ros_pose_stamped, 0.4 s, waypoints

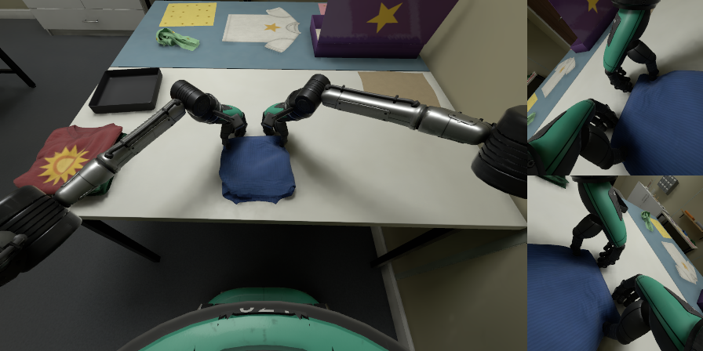R 575 -35 798, -6 -5 -100, 79 61 -7, 42, tips 15 18 125, 21 75 125, 4 75 125, -12 76 122, -28 78 109. L 568 87 798, -6 3 -100, -85 53 7, 42, tips 15 -18 124, 21 -75 125, 4 -75 125, -12 -75 122, -27 -78 109. Base. Head 0 51. Camera 121 0 1298, 54 0 -84, 0 -100 0
right_pose: {position: {x: 0.5747, y: -0.0351, z: 0.7976}, orientation: {x: -0.441, y: -0.897, z: 0.033, w: 0.016}}
right_gripper: {position: 0.0419}
right_thumb: {thumb_x: 0.0151, thumb_y: 0.0182, thumb_z: 0.1246}
right_index: {index_x: 0.0209, index_y: 0.0748, index_z: 0.1253}
right_middle: {middle_x: 0.0038, middle_y: 0.0753, middle_z: 0.1253}
right_ring: {ring_x: -0.0123, ring_y: 0.0756, ring_z: 0.1218}
right_little: {little_x: -0.0277, little_y: 0.0779, little_z: 0.1090}
left_pose: {position: {x: 0.5676, y: 0.0874, z: 0.7980}, orientation: {x: 0.484, y: -0.874, z: -0.029, w: 0.017}}
left_gripper: {position: 0.0419}
left_thumb: {thumb_x: 0.0152, thumb_y: -0.0182, thumb_z: 0.1243}
left_index: {index_x: 0.0209, index_y: -0.0751, index_z: 0.1255}
left_middle: {middle_x: 0.0039, middle_y: -0.0751, middle_z: 0.1251}
left_ring: {ring_x: -0.0124, ring_y: -0.0753, ring_z: 0.1218}
left_little: {little_x: -0.0273, little_y: -0.0777, little_z: 0.1094}
base: {forward: 0.0000, left: 0.0000, turn_left: 0.000}
head: {pan: 0.001, tilt: 0.892}

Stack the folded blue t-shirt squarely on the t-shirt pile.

right_pose: {position: {x: 0.5738, y: -0.0356, z: 0.7942}, orientation: {x: -0.441, y: -0.897, z: 0.033, w: 0.015}}
right_gripper: {position: 0.0393}
right_thumb: {thumb_x: 0.0148, thumb_y: 0.0216, thumb_z: 0.1240}
right_index: {index_x: 0.0208, index_y: 0.0732, index_z: 0.1252}
right_middle: {middle_x: 0.0038, middle_y: 0.0727, middle_z: 0.1253}
right_ring: {ring_x: -0.0124, ring_y: 0.0726, ring_z: 0.1218}
right_little: {little_x: -0.0277, little_y: 0.0744, little_z: 0.1090}
left_pose: {position: {x: 0.5672, y: 0.0884, z: 0.7944}, orientation: {x: 0.484, y: -0.874, z: -0.029, w: 0.017}}
left_gripper: {position: 0.0390}
left_thumb: {thumb_x: 0.0149, thumb_y: -0.0211, thumb_z: 0.1243}
left_index: {index_x: 0.0209, index_y: -0.0721, index_z: 0.1255}
left_middle: {middle_x: 0.0039, middle_y: -0.0725, middle_z: 0.1251}
left_ring: {ring_x: -0.0124, ring_y: -0.0723, ring_z: 0.1218}
left_little: {little_x: -0.0273, little_y: -0.0762, little_z: 0.1094}
base: {forward: 0.0001, left: 0.0000, turn_left: 0.000}
head: {pan: 0.001, tilt: 0.891}
